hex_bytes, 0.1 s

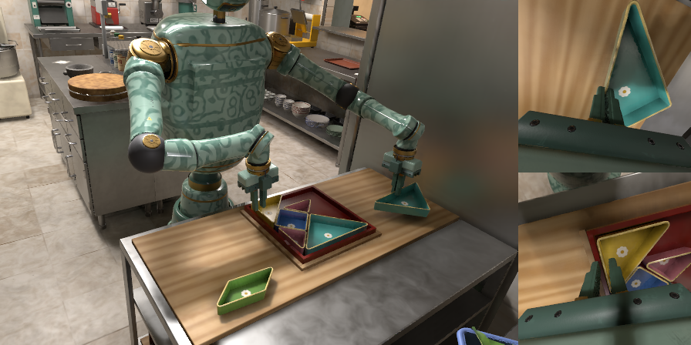R 48 610 953, 9 99 6, 82 -11 56, 16. L 499 603 1081, 5 100 -6, 62 -7 -78, 3. Base. Camera 681, 4 47 88, 100 -8 0

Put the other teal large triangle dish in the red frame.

8098107DB800800800DAE8008037AD7C47EB803FFC800800800
